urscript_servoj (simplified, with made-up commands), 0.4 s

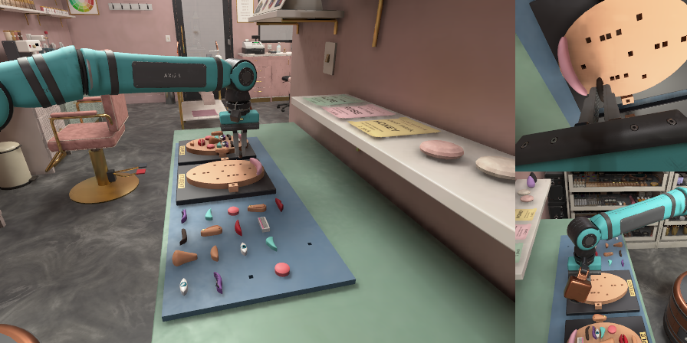R joints -31 28 67 0 85 -65, 813 450 90, 0 0 -100, -99 -10 0, 9. Camera 802 -376 418, 7 90 -43, 100 -8 -1
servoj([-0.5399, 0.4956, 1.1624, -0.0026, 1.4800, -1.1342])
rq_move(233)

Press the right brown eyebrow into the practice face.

servoj([-0.5394, 0.4982, 1.2040, -0.0027, 1.4362, -1.1346])
rq_move(254)
